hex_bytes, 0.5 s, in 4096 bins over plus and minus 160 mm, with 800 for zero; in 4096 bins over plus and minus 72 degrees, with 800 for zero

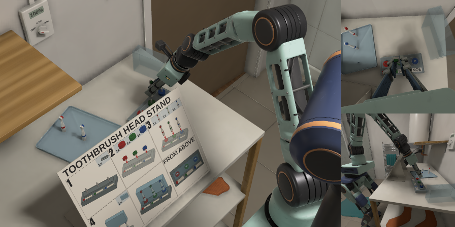R -55 1154 1109, -48 85 23, 44 1 90, 12. Base. Camera 2078, 0 75 66, 100 -1 0

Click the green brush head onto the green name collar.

7D87FE8367F980E818FFF800800800
